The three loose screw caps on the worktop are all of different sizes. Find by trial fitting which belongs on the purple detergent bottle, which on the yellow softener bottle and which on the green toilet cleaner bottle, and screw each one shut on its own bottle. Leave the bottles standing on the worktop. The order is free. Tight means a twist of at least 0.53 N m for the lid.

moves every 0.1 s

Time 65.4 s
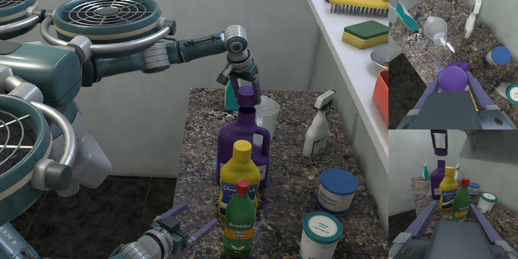C535 R506692433558526577580500440080e442648350 L544667525525593527580496440060e475623509

L498513500504500490500
L499512499503500492500
L500510499
L501508500
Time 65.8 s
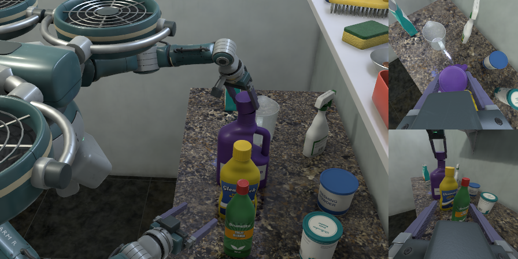C535 R506692433558526577580500440080e442648350 L544672525535588532579490440060e469627516

L502505501
L503504501
L503502501
L503502501
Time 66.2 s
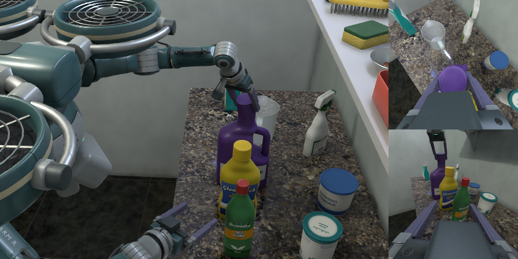C535 R506692433558526577580500440080e442648350 L545674525535588531579490440060e469628515

L502502500499500501500
L502502500498500504500
L501502501498500506500
L501502501497500508500
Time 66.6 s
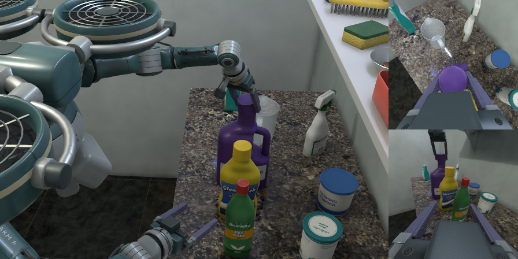C535 R506693433558526577580500440080e442648350 L545675526531590530580492440060e472627512

L500503501497500508500
L500503500497500508500
L499503499497500507500
L499502499498500505500
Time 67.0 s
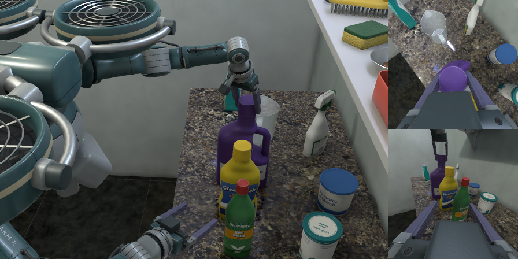C535 R506693433558526577580500440080e442648350 L545676525521594525580498440060e478624504

hold
hold
hold
L500505500
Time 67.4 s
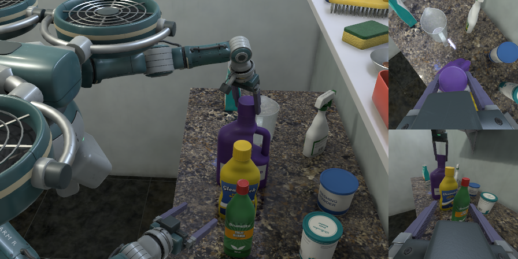C535 R506693433558526577580500440080e442648350 L545676525519595525580500440060e479622502

L500509500
L500513500
L500513500
L500512500
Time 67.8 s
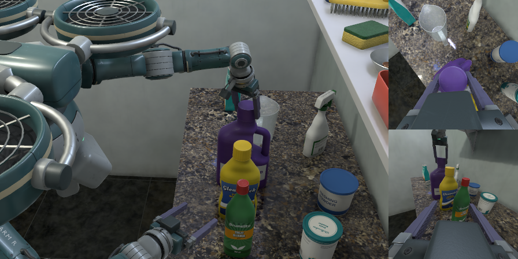C535 R506692433558526577580500440080e442648350 L545681525519595525580500440060e479624501

L500510500
L500508500
L500505500500501500500
L500503500500508500500
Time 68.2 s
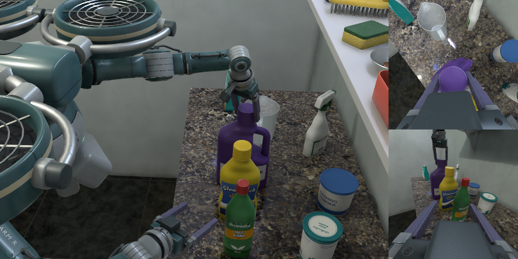C535 R506692433558526577580500440080e442648350 L545683525519595525579500439060e479625501

L500503499500516500500
L501503499500527500500
L501503498500536500500
L501503498500541500500
